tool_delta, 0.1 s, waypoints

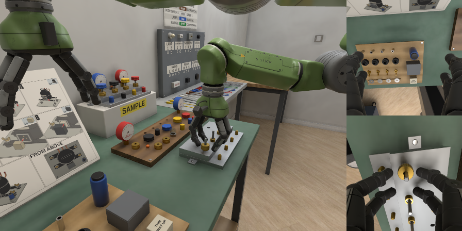R 109 293 545, 0 100 0, -81 0 59, 36, tips 18 -25 147, 18 27 147, -18 23 146, -18 -23 146. L -214 110 339, 0 100 0, 59 0 81, 126, tips 18 74 147, 18 -74 147, -18 -74 147, -18 74 147. Base. Camera 323, 0 35 94, 100 0 0

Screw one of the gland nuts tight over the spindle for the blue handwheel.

R514505498500500436499t500500500i500498500m500502501r500500500 L500500500500500500500 B500500500
